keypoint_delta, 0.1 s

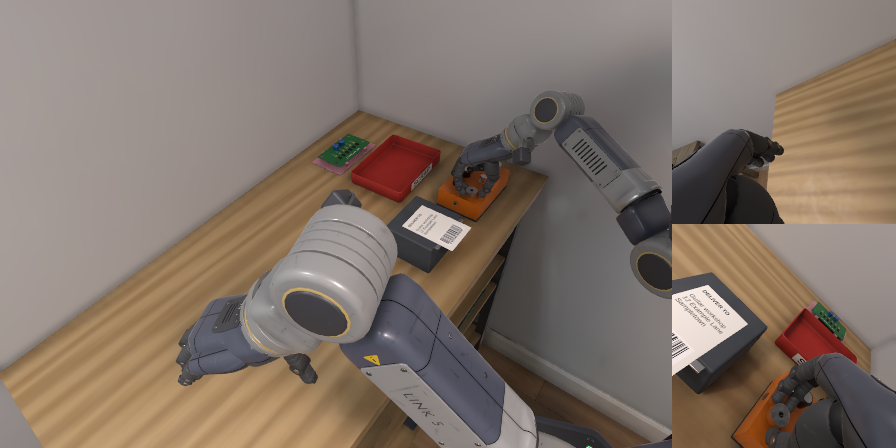R 247 622 694, 1 100 -1, -87 1 50, 24, tips 15 28 125, 24 67 126, 6 67 125, -10 43 56, -22 42 51. L -123 420 213, 0 100 0, 96 0 -28, 96, tips 15 12 123, 21 -106 124, 4 -106 125, -13 -107 122, -28 -104 102. Base. Camera 697, -6 71 70, 100 9 0

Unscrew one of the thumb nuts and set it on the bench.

R499500499491501486508500518t500499499i500499500m500500500r500500500l501499501 L500500500 B500500500
